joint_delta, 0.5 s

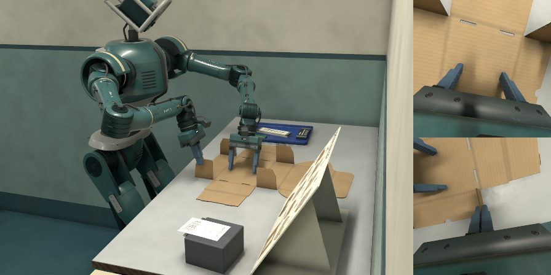R joints 72 46 -92 131 54 -85 83, 376 -139 66, 31 2 -95, 5 -100 0, 2. L joints 76 16 -96 78 87 -59 -26, 492 -35 17, 2 -35 -94, -100 -5 0, 80. Torso joints 380. Base. Camera 1123 -1504 699, -44 83 -33, 89 46 -3

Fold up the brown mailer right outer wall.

R539438550299658497346502 L492497495491495507498501 B500500500
